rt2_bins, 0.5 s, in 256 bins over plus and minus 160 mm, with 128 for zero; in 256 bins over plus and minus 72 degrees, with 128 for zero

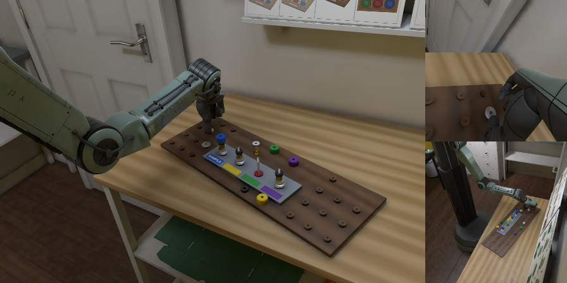R 665 233 838, 0 0 -100, 63 78 0, 20, tips 22 29 129, 23 84 131, 8 52 89, -13 49 79. Base. Camera 142 -632 1473, 43 70 -57, 80 -58 -12

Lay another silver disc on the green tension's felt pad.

0 127 128 123 128 128 128 210 128 128 128 128 128 128 128 128 128 128 128 128 128 128 128
